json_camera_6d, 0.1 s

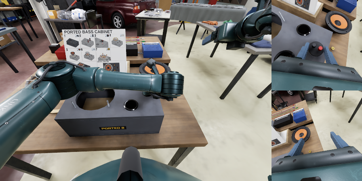R 326 -190 438, 9 -14 99, 99 8 -8, 90. L 61 -15 510, -18 0 98, 97 -18 18, 51. Base. Head -2 43. Camera 534, 0 -74 -68
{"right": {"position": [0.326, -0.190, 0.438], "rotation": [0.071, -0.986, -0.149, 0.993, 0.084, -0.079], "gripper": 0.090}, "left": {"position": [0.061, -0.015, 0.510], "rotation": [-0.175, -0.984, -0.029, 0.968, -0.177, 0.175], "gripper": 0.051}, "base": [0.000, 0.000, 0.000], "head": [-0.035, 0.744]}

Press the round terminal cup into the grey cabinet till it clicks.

{"right": {"position": [0.326, -0.190, 0.438], "rotation": [0.071, -0.986, -0.150, 0.993, 0.084, -0.079], "gripper": 0.090}, "left": {"position": [0.059, -0.012, 0.511], "rotation": [-0.208, -0.977, -0.045, 0.954, -0.213, 0.210], "gripper": 0.041}, "base": [0.000, 0.000, 0.000], "head": [-0.035, 0.744]}
